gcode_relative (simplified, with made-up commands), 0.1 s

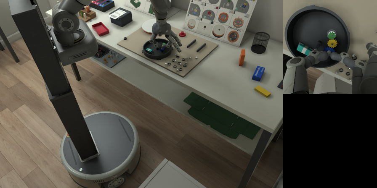R 571 10 895, 0 0 -100, 80 -60 0, 5, tips 0 -17 159, 30 109 168, 0 12 160, -30 110 169. Base. Camera -29 -1152 1847, 24 65 -72, 90 -43 -9

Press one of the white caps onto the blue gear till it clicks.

G91 G1 X0.0 Y0.0 Z0.0 A0.0 B0.0 C0.0 S12.9
M100 (thumb) 0.0 -1.8 -0.3
M100 (middle) 0.0 1.4 -0.1
